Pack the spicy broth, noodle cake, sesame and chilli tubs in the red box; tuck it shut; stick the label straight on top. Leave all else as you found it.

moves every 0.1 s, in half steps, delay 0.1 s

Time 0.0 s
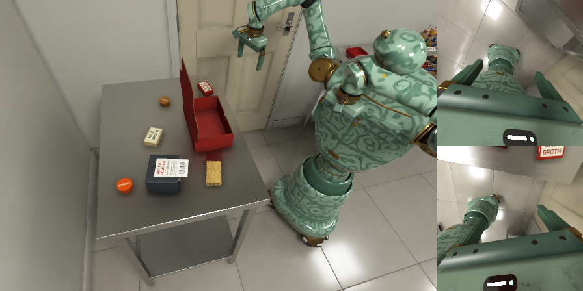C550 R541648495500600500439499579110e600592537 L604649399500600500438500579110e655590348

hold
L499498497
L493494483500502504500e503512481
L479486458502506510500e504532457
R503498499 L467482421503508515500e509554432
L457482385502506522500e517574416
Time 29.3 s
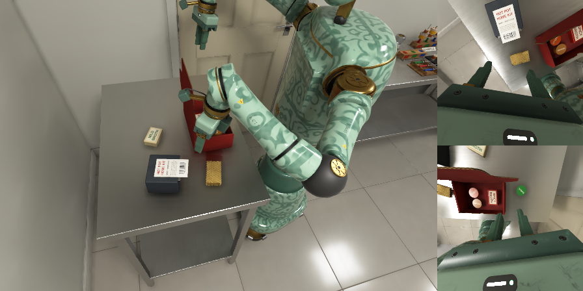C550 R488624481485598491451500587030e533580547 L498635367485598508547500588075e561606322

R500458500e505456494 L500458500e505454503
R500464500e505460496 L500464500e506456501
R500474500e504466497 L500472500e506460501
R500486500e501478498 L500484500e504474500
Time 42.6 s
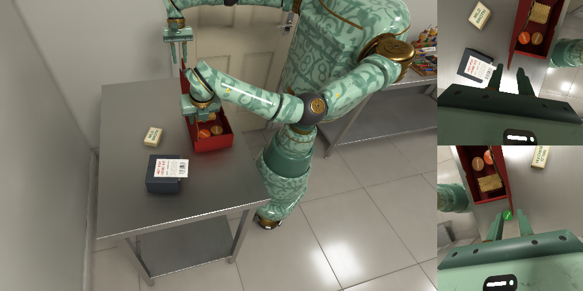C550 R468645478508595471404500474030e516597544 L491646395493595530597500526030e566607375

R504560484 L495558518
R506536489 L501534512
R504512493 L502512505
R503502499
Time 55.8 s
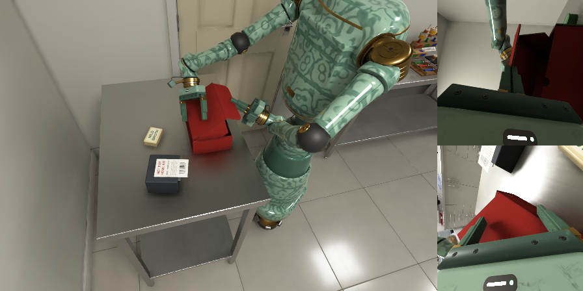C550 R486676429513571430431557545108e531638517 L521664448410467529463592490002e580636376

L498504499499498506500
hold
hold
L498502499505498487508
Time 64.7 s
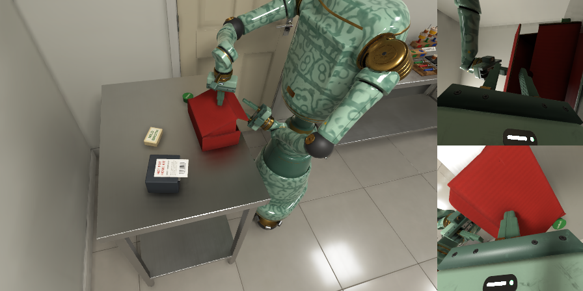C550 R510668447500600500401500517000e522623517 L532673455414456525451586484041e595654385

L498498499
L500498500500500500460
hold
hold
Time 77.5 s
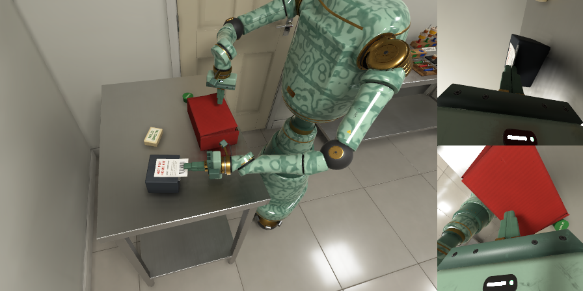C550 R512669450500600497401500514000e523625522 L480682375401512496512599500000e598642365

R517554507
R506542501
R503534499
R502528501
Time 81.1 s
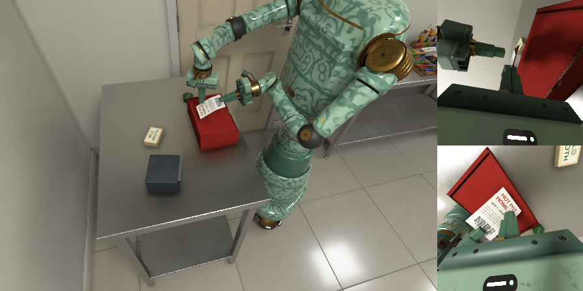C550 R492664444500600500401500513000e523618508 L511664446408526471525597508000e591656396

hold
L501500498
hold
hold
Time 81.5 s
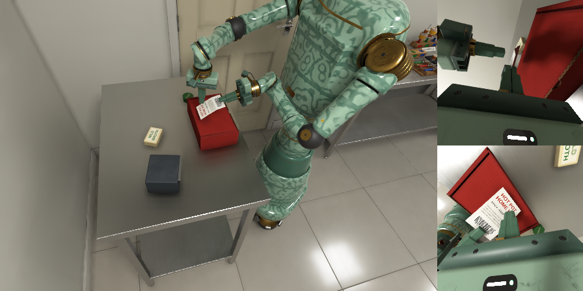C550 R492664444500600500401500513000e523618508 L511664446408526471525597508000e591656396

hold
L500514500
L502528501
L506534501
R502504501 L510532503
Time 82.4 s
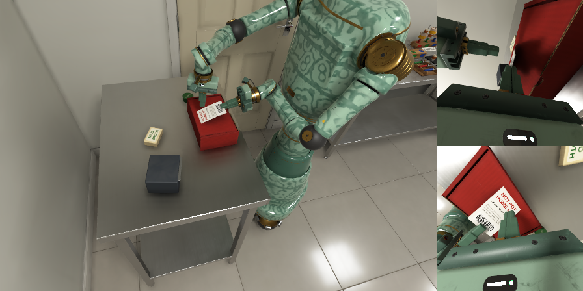C550 R493671444500600500401500513000e524622509 L513674446408526471524597508000e594658397

R506546501 L504516502
R504534502
R502522501
R500510500
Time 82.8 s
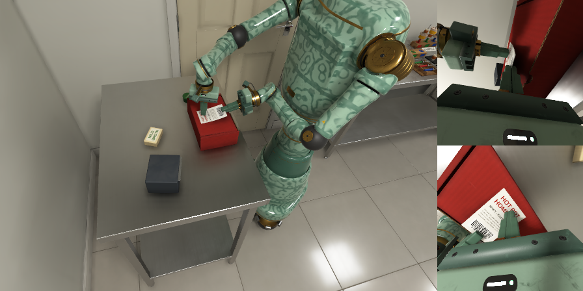C550 R494681444500600500401500513000e526627509 L514678447408526471524597508000e595659397

R500506500 L502500501
hold
hold
hold
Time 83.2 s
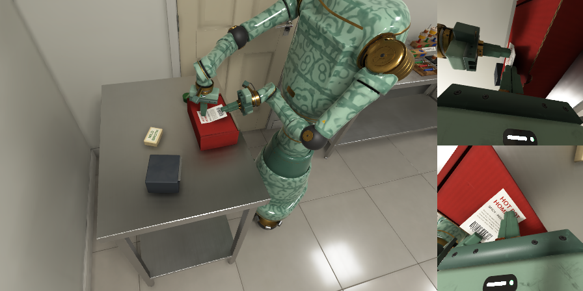C550 R494682444500600500401500513000e527628509 L514678447408526470525597507000e595659397

L500496500502500501512
L504492500
L520492504
L540492505e517508493
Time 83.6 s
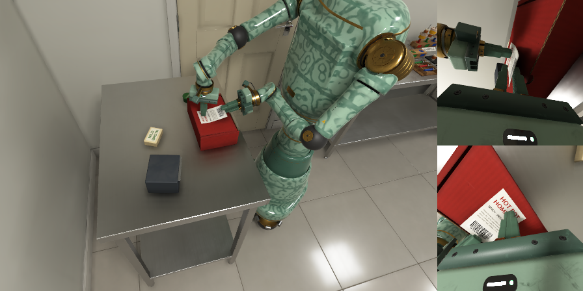C550 R494682444500600500401500513000e527628509 L514677447408525470524597508012e595659397

L555488486502502496500
R502502501 L552482453501500494500
R515484506 L544474417502500492500
R530466511 L537462391504500488540e542472398
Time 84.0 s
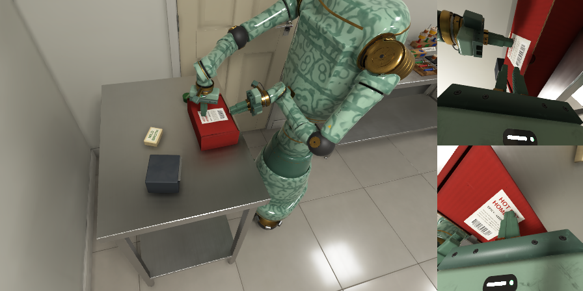C550 R495682444500600500401500513000e527628509 L524674441409529471527596509012e601660392

R540476514 L532452379506500480540e538456389
R538502513 L526448378507500474540e537446395
R527522509 L522448381508500472500e538436402
R513524505 L521446387507498474500e537428409
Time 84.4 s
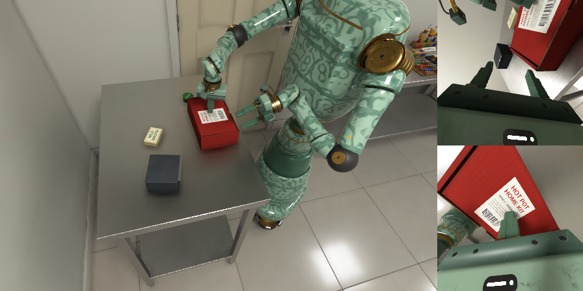C550 R502679447500600500401500512000e526629514 L530665417414543473541590513070e609652370

R504518500 L518454406507498479500
R502510501 L514462426505500482500
L509478457
hold
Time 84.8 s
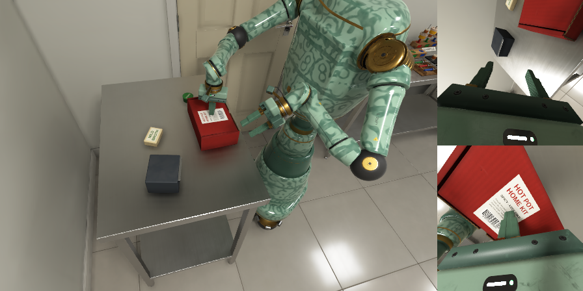C550 R503682447500600500401500513000e527631515 L534656398422557475554582517070e617636353

hold
hold
R517482507
R534464513
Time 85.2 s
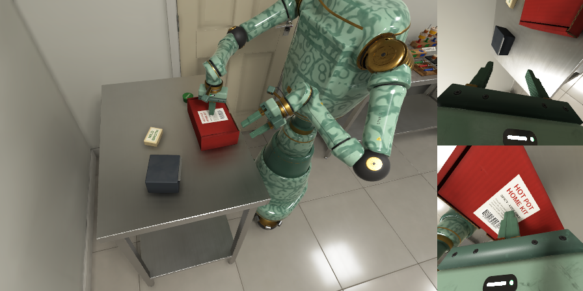C550 R503682447500600500401500513000e527631515 L534656398422557475554582517070e617636352

R542474515
R542504515
R529524509
R513526505
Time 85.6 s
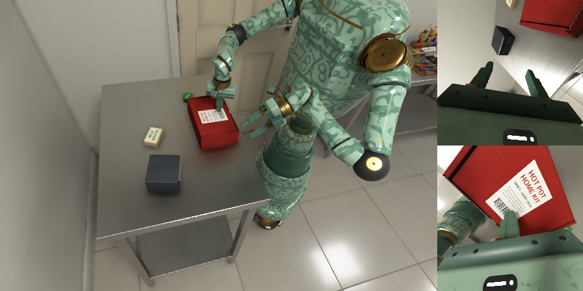C550 R511680450500600500401500513000e526631520 L534656398422557475554582517070e617636352

R506518501
R502510501
hold
hold
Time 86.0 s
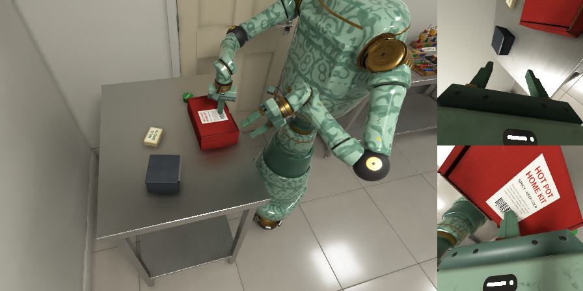C550 R512682450500600500401500513000e527633520 L534656398422557475554582517070e617636352

L500500500501500498500
L500500500
hold
R501498503500500500540
R499466511500500500540
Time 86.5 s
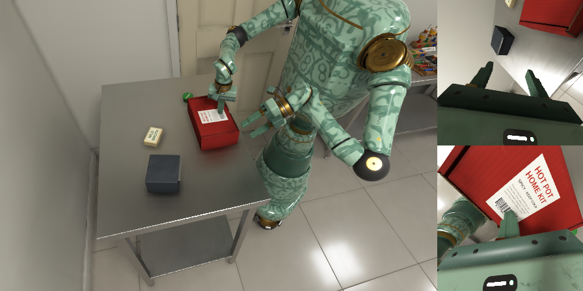C550 R512682450500600500401500513000e527633521 L534656398422558475555582517070e617636352

R495430527500500500540e478466525
R487420563500500500533e474458559
R478432602e477460594
R473448624e489464612
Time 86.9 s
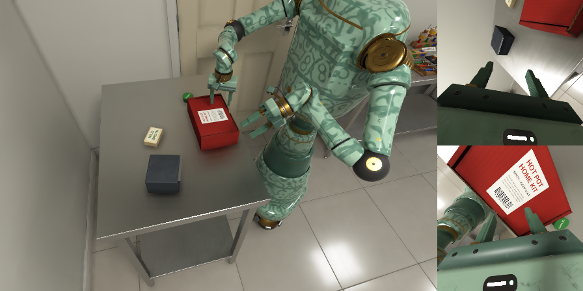C550 R510670459499600500401499513070e522625532 L534656398422557475555582517070e617636352

R472454630e501466618
R474460627e513468613
R476464623e521468606
R478470606e524472587
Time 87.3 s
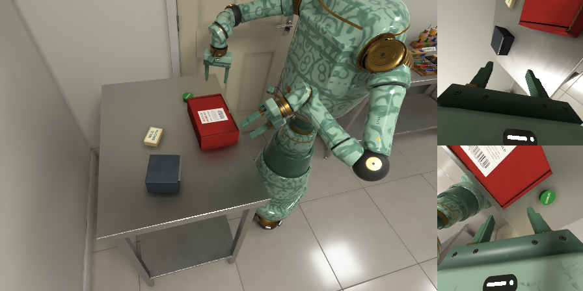C550 R505662482499600499401499513070e523621551 L534656398422557475555582517070e617636352

R483476584e522478566
R491486547
hold
hold
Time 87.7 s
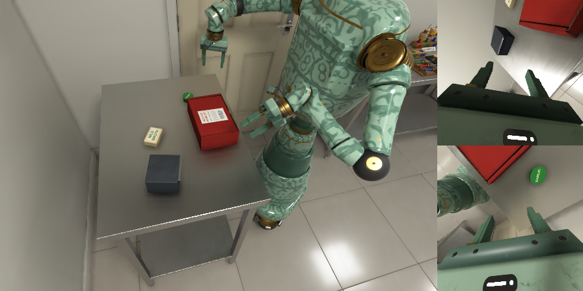C550 R502657499499600499401500513070e528616565 L534656398422558475555582517070e617636352

R500500500
hold
hold
hold
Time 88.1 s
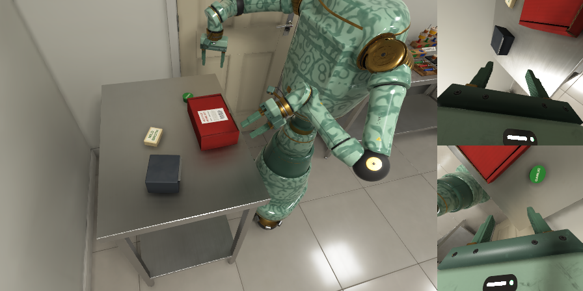C550 R502657499500600500401500513070e528616565 L534656398422558475555582517070e617636352

hold
hold
hold
hold
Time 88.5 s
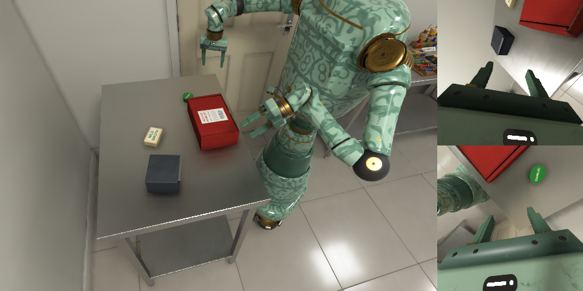C550 R502657499500600500401500513070e528616565 L534656398422558475555582517070e617636352

hold
hold
hold
hold
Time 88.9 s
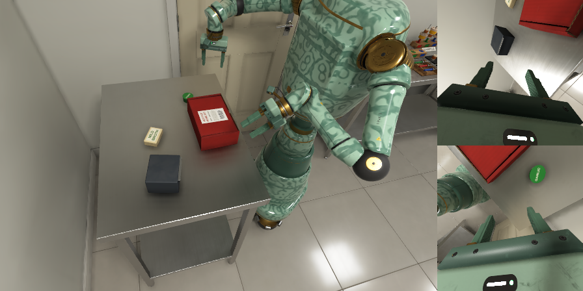C550 R502657499500600500401500513070e528616565 L534656398422558475555582517070e617636352

done
